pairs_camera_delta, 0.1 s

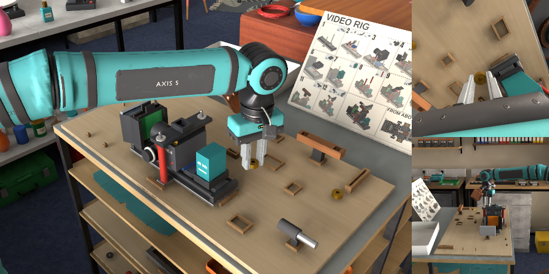R 104 54 912, 1 82 57, -91 24 -33, 25. Base. Camera 665, -1 -82 -57

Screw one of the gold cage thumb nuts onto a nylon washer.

position x=-31 y=-66 z=-7 rotation rx=-0.3 ry=-19.2 rz=-13.2 grip=-24 | base forward=+0 left=+0 turn_left=+0.0
